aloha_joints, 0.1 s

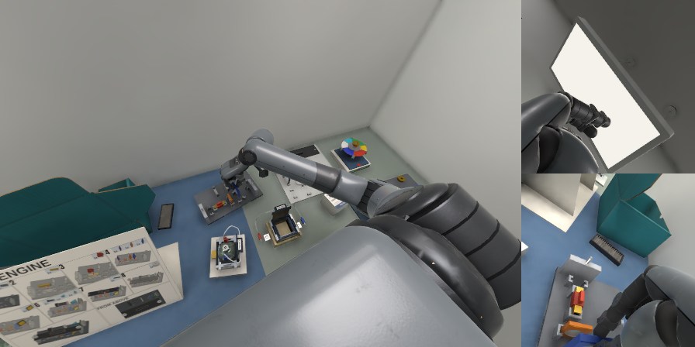R joints 13 41 -29 109 61 -65 -33, 502 -147 960, 1 -2 -100, 37 93 -2, 0, tips 17 36 124, 24 54 125, 6 45 63, -14 43 56. L joints 26 32 40 135 -141 19 -77, 369 299 1713, 26 -60 76, -39 -78 -48, 96, tips 17 13 122, 29 -106 123, 6 -107 125, -18 -107 121. Torso joints 830. Base. Head -30 54. Camera 114 -36 1575, 51 -29 -81, -50 -87 0
[0.459, 0.561, 0.705, 2.350, -2.454, 0.330, -1.336, 1.00, 0.017, 0.013, 0.122, 0.029, -0.106, 0.123, 0.006, -0.107, 0.125, -0.018, -0.107, 0.121, 0.222, 0.717, -0.509, 1.904, 1.060, -1.139, -0.584, 0.00, 0.017, 0.036, 0.124, 0.024, 0.054, 0.125, 0.006, 0.045, 0.063, -0.014, 0.043, 0.056, 0.830, 0.000, 0.000, 0.000, -0.524, 0.944]

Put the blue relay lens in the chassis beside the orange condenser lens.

[0.458, 0.562, 0.705, 2.348, -2.453, 0.327, -1.336, 1.00, 0.017, 0.013, 0.122, 0.029, -0.106, 0.124, 0.006, -0.107, 0.125, -0.018, -0.107, 0.121, 0.215, 0.699, -0.524, 1.865, 1.050, -1.105, -0.604, 0.00, 0.021, 0.048, 0.120, 0.023, 0.042, 0.120, 0.006, 0.045, 0.063, -0.013, 0.043, 0.057, 0.830, 0.000, 0.000, 0.000, -0.523, 0.943]
